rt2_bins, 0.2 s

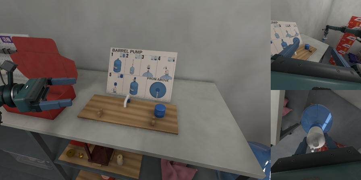R 381 -699 911, 0 0 -100, 34 -94 0, 55. L 465 165 1121, 17 -98 -7, -99 -17 -1, 110. Base. Camera 117 -8 1353, 82 -8 -57, -10 -100 0

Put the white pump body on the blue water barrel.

0 127 125 112 128 128 129 152 128 128 128 128 128 128 0 128 128 128
